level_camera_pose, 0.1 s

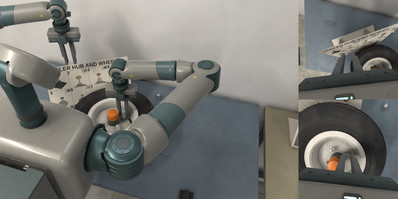R -115 926 808, 0 100 0, 100 0 -3, 18. L -364 763 986, 0 100 0, 100 0 6, 27. Base. Camera 1086, 0 72 69, 100 -1 0
R471732452500600500600500497018 L409691496500600500600500506027 B500500500

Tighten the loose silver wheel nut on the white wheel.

R471732452500600500600500494000
